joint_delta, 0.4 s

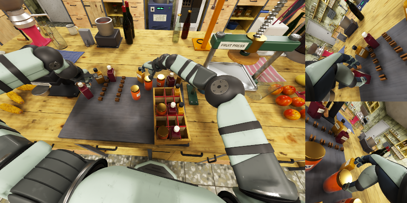R joints 105 -12 51 47 17 -20 -56, 630 166 141, 10 14 -98, 58 80 17, 63, tips 12 1 104, 20 77 105, 5 77 105, -9 34 55. L joints 157 67 24 113 66 16 -26, 466 449 169, -1 4 -100, -86 -51 -1, 36, tips 13 -15 105, 20 -64 105, 5 -64 105, -8 -34 56. Torso joints 720. Base. Head 13 56. Camera 124 20 621, 55 12 -83, 22 -98 0

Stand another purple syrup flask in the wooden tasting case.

R499501499500498500498499t500500500i500500500m500500500r500500500 L513549484350489477394499t500500500i500500500m500500500r500500499 B500500500
